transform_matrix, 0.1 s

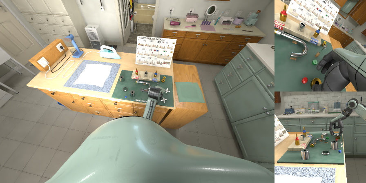R 481 -245 60, 1 0 -100, 72 -69 0, 44, tips 19 24 149, 31 88 150, 8 88 150, -13 48 80. Camera 99 -13 762, 55 -10 -83, -18 -98 0
matrix: 0.695 0.719 0.006 0.481 0.719 -0.695 0.001 -0.245 0.005 0.003 -1.000 0.060; gripper: 0.044; thumb: 0.019 0.024 0.149; index: 0.031 0.088 0.150; middle: 0.008 0.088 0.150; ring: -0.013 0.048 0.080

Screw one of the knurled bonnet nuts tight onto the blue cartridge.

matrix: 0.696 0.718 0.000 0.468 0.718 -0.696 -0.001 -0.249 -0.001 0.001 -1.000 0.055
